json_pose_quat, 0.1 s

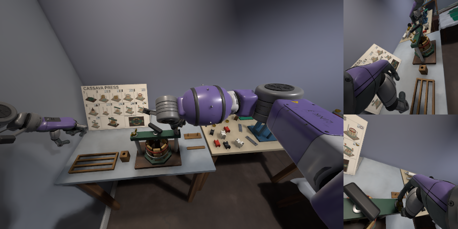R 485 -149 202, 0 0 -100, 73 -69 0, 7, tips -1 31 122, 19 62 125, 6 44 71, -10 40 63. L 553 283 202, 0 0 -100, -50 87 0, 21, tips 17 -22 106, 17 -72 108, 6 -44 74, -10 -40 66. Base. Camera 140 -24 606, 73 -22 -65, -29 -96 0
{"right": {"position": [0.485, -0.149, 0.202], "rotation": [0.001, -0.918, -0.396, -0.002], "gripper": 0.007, "thumb": [-0.001, 0.031, 0.122], "index": [0.019, 0.062, 0.125], "middle": [0.006, 0.044, 0.071], "ring": [-0.010, 0.040, 0.063]}, "left": {"position": [0.553, 0.283, 0.202], "rotation": [0.000, 0.258, -0.966, 0.001], "gripper": 0.021, "thumb": [0.017, -0.022, 0.106], "index": [0.017, -0.072, 0.108], "middle": [0.006, -0.044, 0.074], "ring": [-0.010, -0.040, 0.066]}, "base": [0.000, 0.000, 0.000]}

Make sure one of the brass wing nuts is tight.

{"right": {"position": [0.482, -0.152, 0.202], "rotation": [0.001, -0.911, -0.412, -0.002], "gripper": 0.006, "thumb": [0.013, 0.033, 0.124], "index": [0.017, 0.062, 0.125], "middle": [0.006, 0.044, 0.070]}, "left": {"position": [0.551, 0.282, 0.203], "index": [0.017, -0.072, 0.107], "ring": [-0.010, -0.040, 0.065]}}
